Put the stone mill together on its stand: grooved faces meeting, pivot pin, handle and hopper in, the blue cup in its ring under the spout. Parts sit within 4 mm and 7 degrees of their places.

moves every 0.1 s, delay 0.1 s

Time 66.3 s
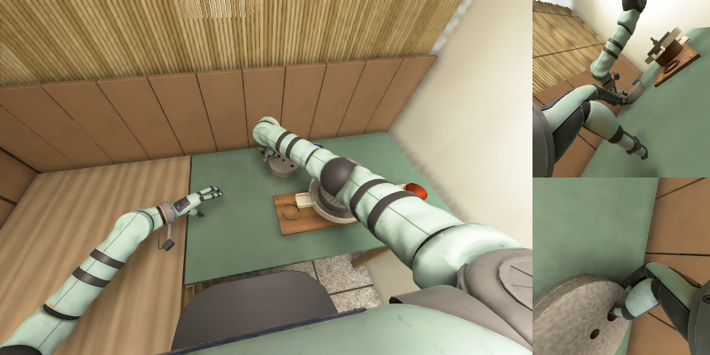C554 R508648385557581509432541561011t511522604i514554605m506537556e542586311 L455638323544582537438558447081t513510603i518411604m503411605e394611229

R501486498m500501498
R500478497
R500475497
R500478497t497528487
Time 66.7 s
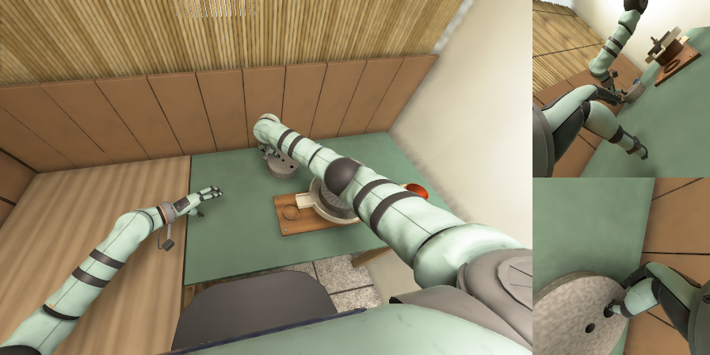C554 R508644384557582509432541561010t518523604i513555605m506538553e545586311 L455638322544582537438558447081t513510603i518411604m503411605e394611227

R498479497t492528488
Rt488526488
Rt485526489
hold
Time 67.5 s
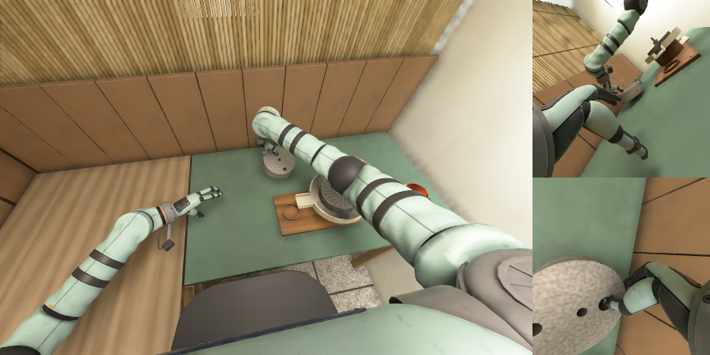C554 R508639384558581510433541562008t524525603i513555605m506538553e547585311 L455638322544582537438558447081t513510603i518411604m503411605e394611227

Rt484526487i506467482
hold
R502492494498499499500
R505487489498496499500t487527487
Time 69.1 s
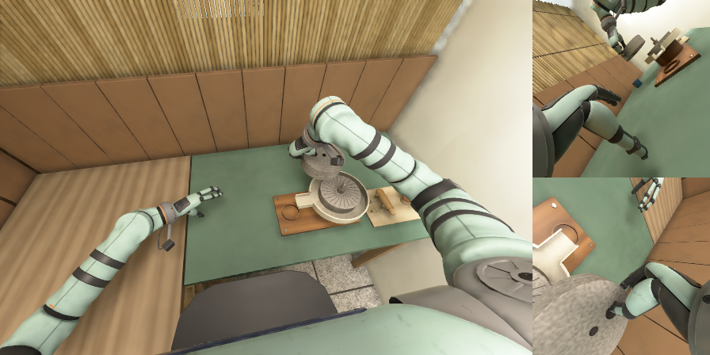C554 R531607346542581541409540512010t512523604i513555605m506538553e594588299 L455638323544582537438558447081t513510603i518411604m503411605e393611228

R526493462498484497500e535492474
R524500465499485497500e530496471
R519506472499489497500e521501474
R511510482499493497500e511505481
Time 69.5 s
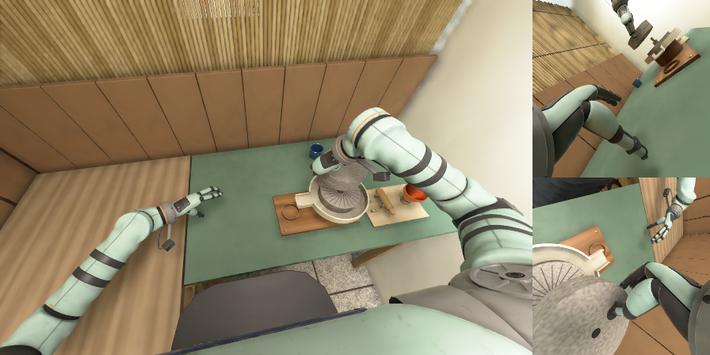C554 R543605331531581550410541490010t510523604i513555605m506538553e609587285 L455638323544582537438558447081t513510603i518411604m503411605e393611228

R505510491e504506489
R501507496500499497500e500503496
R499502498e500500501
R499498497e500498504
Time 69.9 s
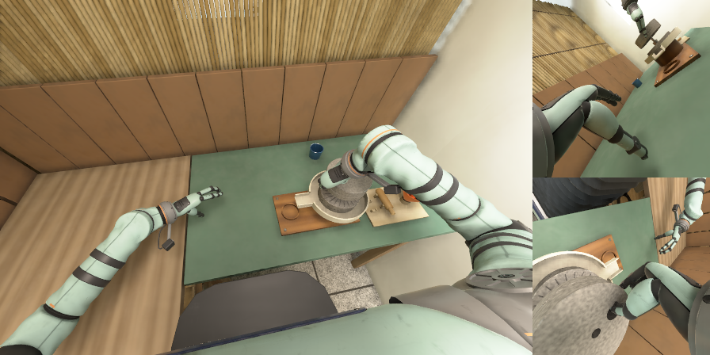C554 R546611327528581551411541483010t510523604i513555605m506538553e612591278 L455639323544582537438558447081t513510603i518411604m503411605e393611228

R499496497e500497505
Re500496505
Rt495527488
hold
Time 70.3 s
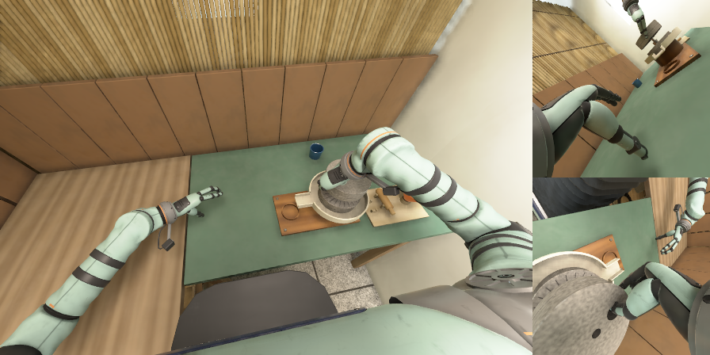C554 R546612326528581551411542483010t510523604i513555605m506538553e612591277 L455638323544582537438558447081t513510603i518411604m503411605e393611228

R499495498501500497500
R499495498501500496500
hold
hold
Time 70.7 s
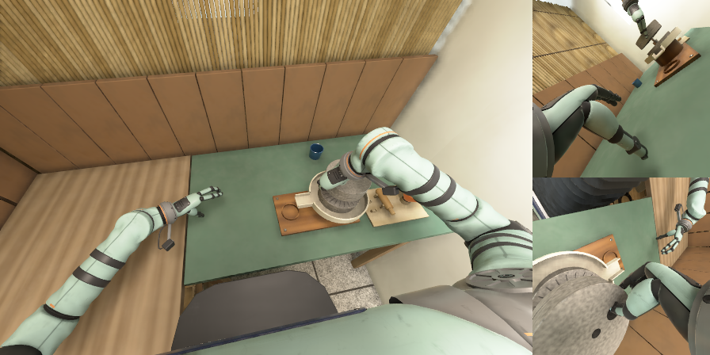C554 R546612326529581551411543483010t510523604i513555605m506538553e612591278 L455639323544582537438558447081t513510603i518411604m503411605e393611228

R500496497
R500497496
R500498496501500497500
R499499497
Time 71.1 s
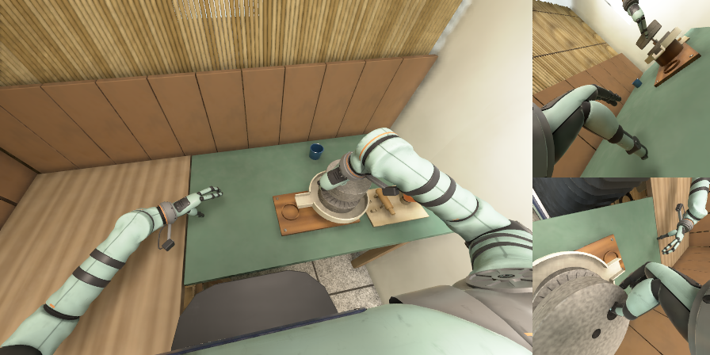C554 R546612326530581551411543483010t510523604i513555605m506538553e612591277 L455639323544582537438558447081t513510603i518411604m503411605e393611228

R499500497
R499500497
R499500498
R499500498501501498500
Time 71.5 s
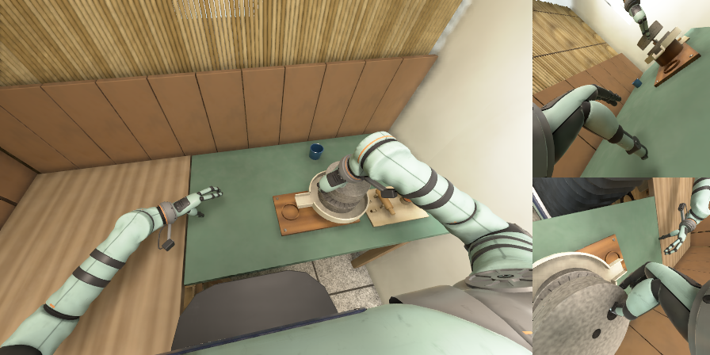C554 R546614326530581551411543483010t510523604i513555605m506538553e612592276 L455639323544582537438558447081t513510603i518411604m503411605e393611228

R499500498501502498500t496527488
R499500499501503498500
R498501500501505498500
R498501501501505498500
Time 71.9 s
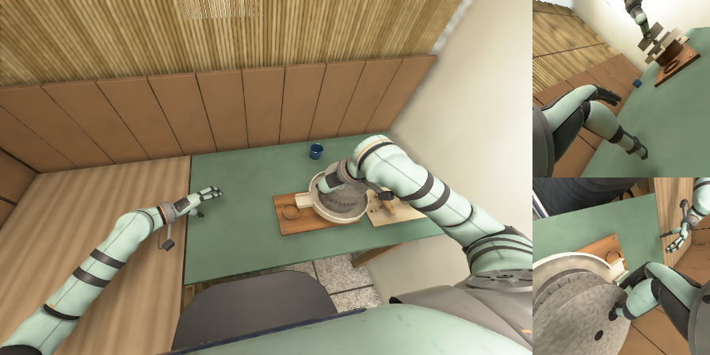C554 R546616326531581550411543486010t508523604i514554605m506538553e611594276 L455639323544582537438558447081t513510603i518411604m503411605e393611229

R499502501501504499500t499527489
R499495498501500498500
R500494498500499498500t501527489
hold
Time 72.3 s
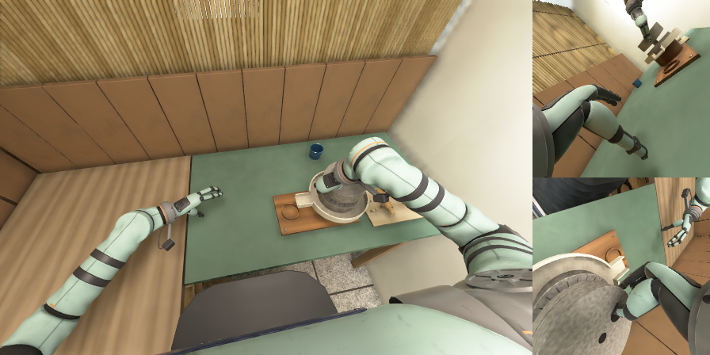C554 R546616327535580549411545491010t507523603i514554605m506538553e610594278 L455639323544582537438558447081t513510603i518411604m503411605e393611229

hold
hold
hold
R500494498501500500500t501528488
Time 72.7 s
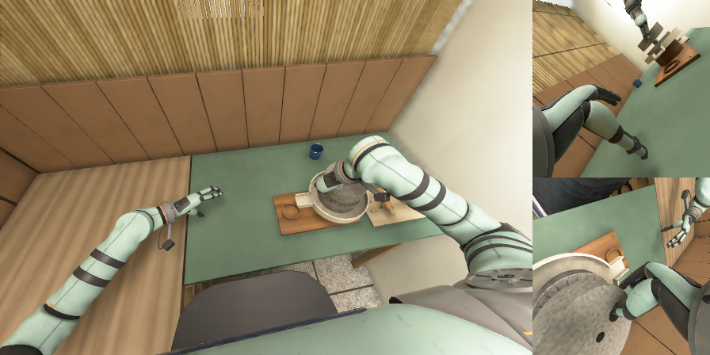C554 R546616327535580549411544491010t508523604i514554605m506538553e611593277 L455639323544582537438558447081t513510603i518411604m503411605e393611229

R500491498
R500490499
R499489498
hold
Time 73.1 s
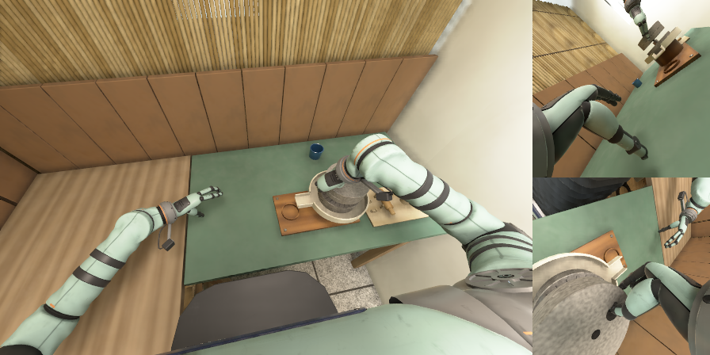C554 R546615327533581549410543491011t511522604i514554605m506538553e611592277 L455639323544582537438558447081t513510603i518411604m503411605e393611228

hold
R499495498
R499495498500500497500
R499495498
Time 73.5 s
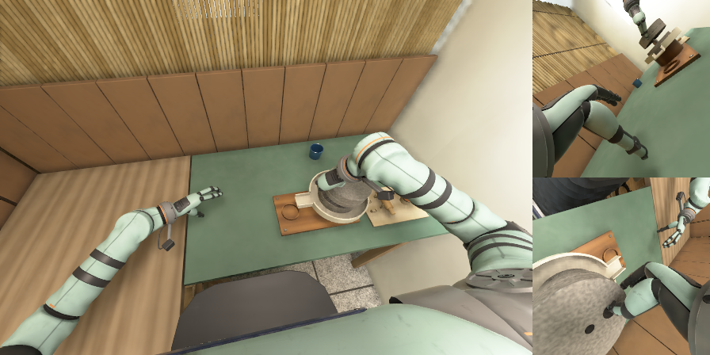C554 R546614327533580549410543491011t514522604i513554605m506538553e611592278 L455638323544582537438558447081t513510603i518411604m503411605e393611228

hold
Rt494530487
hold
hold
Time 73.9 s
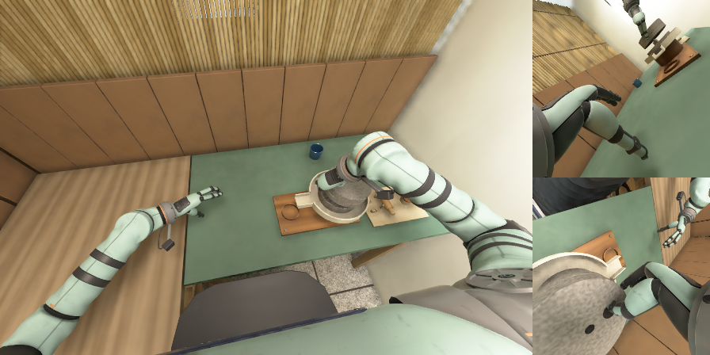C554 R546614327534580549410543491011t514522604i513554605m506538553e611592278 L455639323544582537438558447081t513510603i518411604m503411605e393611228

hold
hold
R498495498
hold
hold
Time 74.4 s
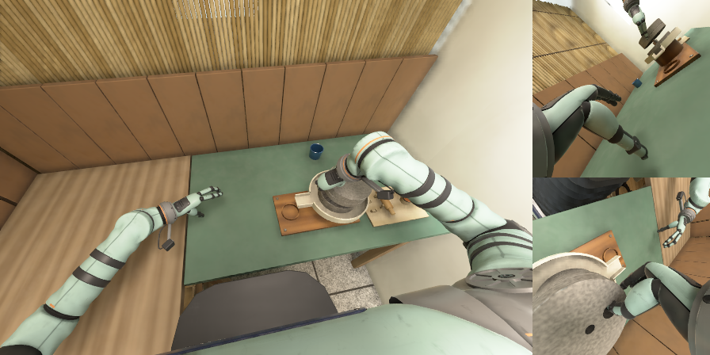C554 R546613327534580549410543491011t514522604i513554605m506538553e611591278 L455639323544582537438558447081t513510603i518411604m503411605e393611228

R499496497
hold
R499495497t493530487
R499493498
R499493498500499497500
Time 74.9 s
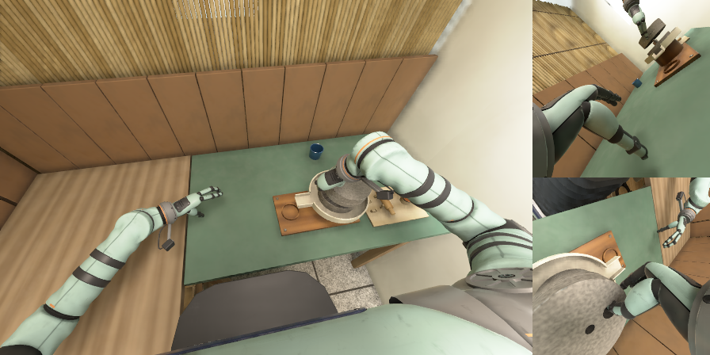C554 R546613327534580549410543491011t514522604i513554605m506538553e611591278 L455639323544582537438558447081t513510603i518411604m503411605e393611228

R499494498500497496500
R499495499500495496500
R499496499501495496500
R498497499501495495500
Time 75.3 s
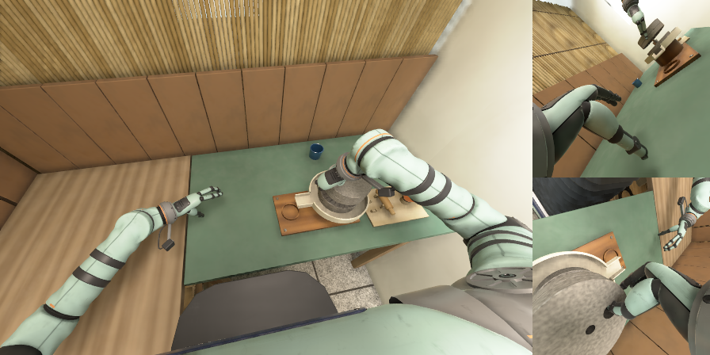C554 R546613327532580551412545486011t514522604i513554605m506538553e611590279 L455639323544582537438558447081t513510603i518411604m503411605e393611228

R498496499500496496500
R499495499500498497500t492530487
R499496498501499497500
hold
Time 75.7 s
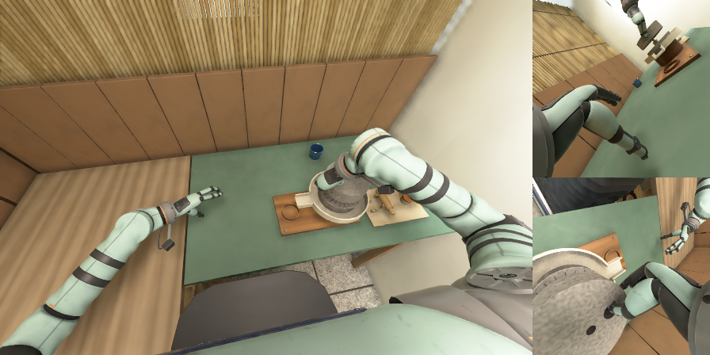C554 R545613328532579552413546482011t513522604i513554605m506538553e611590280 L455639323544582537438558447081t513510603i518411604m503411605e393611228

hold
hold
hold
R500495497
R500495496
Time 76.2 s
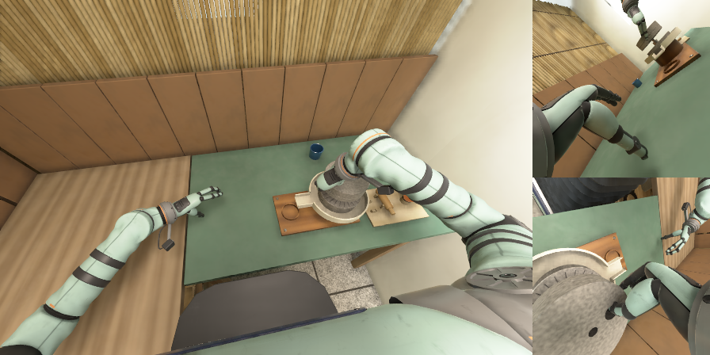C554 R545613327532579552413546482011t511522604i513554605m506538553e611590280 L455639323544582537438558447081t513510603i518411604m503411605e393611228

R500497495
R500498496
R500499497
R499500497e498508497
